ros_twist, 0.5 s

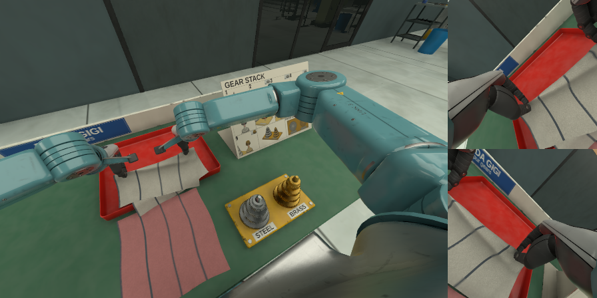R 547 -100 108, 1 0 -100, 100 -1 1, 0, tips 16 40 122, 17 54 123, 7 45 63. L 551 95 109, 1 0 -100, -100 2 -1, 0, tips 15 -38 123, 17 -52 124, 6 -45 63. Base. Camera 154 -38 522, 60 -32 -73, -48 -88 0

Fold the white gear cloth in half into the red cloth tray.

right_twist: {linear: {x: 0.155, y: -0.002, z: -0.025}, angular: {x: -0.01, y: -0.25, z: 0.00}}
right_gripper: {position: 0.000}
right_thumb: {thumb_x: 0.000, thumb_y: 0.000, thumb_z: 0.000}
right_index: {index_x: 0.000, index_y: 0.000, index_z: 0.000}
right_middle: {middle_x: 0.000, middle_y: 0.000, middle_z: 0.000}
left_twist: {linear: {x: 0.154, y: -0.002, z: -0.025}, angular: {x: 0.00, y: -0.27, z: 0.00}}
left_gripper: {position: 0.000}
left_thumb: {thumb_x: 0.000, thumb_y: 0.000, thumb_z: 0.000}
left_index: {index_x: 0.000, index_y: 0.000, index_z: 0.000}
left_middle: {middle_x: 0.000, middle_y: 0.000, middle_z: 0.000}
cmd_vel: {linear: {x: 0.000, y: 0.000}, angular: {z: 0.000}}
